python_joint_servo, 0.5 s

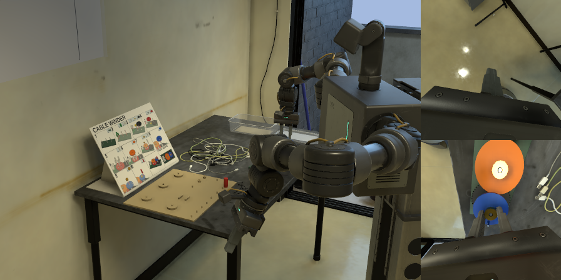R joints 79 118 -101 85 -69 7 169, 83 -765 109, 0 1 -100, 94 -35 0, 26. L joints 103 47 -105 129 -76 -21 -9, 507 290 202, 42 0 -91, 0 -100 0, 0. Torso joints 714. Base. Camera 699 1454 925, -11 -93 -34, -99 12 0
right.servo_j([1.379, 2.051, -1.767, 1.486, -1.212, 0.125, 2.948])
right.gripper.move(0.026)
left.servo_j([1.805, 0.814, -1.838, 2.246, -1.331, -0.362, -0.163])
left.gripper.move(0.000)
torso.move(0.714)
base.move(0.000, 0.000, 0.000)

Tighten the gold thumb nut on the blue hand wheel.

right.servo_j([1.360, 2.059, -1.728, 1.497, -1.237, 0.128, 2.947])
right.gripper.move(0.041)
left.servo_j([1.805, 0.815, -1.838, 2.247, -1.331, -0.363, -0.164])
